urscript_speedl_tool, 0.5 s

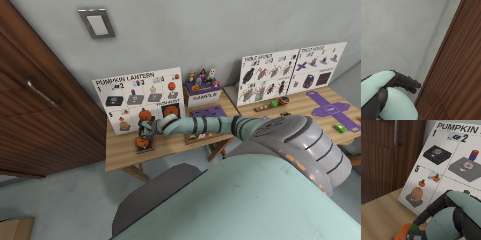R -172 533 251, -48 82 -31, -56 -2 83, 2, tips 14 28 105, 14 48 106, 5 37 58. L -437 15 22, -42 39 82, 89 0 46, 81, tips 13 10 103, 18 -89 104, 3 -89 105. Base. Head -32 54. Camera 630, 3 84 54, 100 -3 0

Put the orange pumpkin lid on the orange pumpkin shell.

speedl(in_tool([-0.012, -0.001, 0.001, 0.00, -0.17, -0.01]), a=5) # right
rq_move(255) # right
set_thumb([0.000, 0.000, 0.000]) # right
set_index([0.001, -0.002, -0.001]) # right
set_middle([0.000, 0.000, 0.000]) # right
speedl(in_tool([0.000, 0.000, 0.000, 0.00, 0.00, 0.00]), a=5) # left
rq_move(0) # left
set_thumb([0.000, 0.000, 0.000]) # left
set_index([0.000, 0.000, 0.000]) # left
set_middle([0.000, 0.000, 0.000]) # left
set_base([0.000, 0.000, 0.000])
set_head([0.00, 0.00])
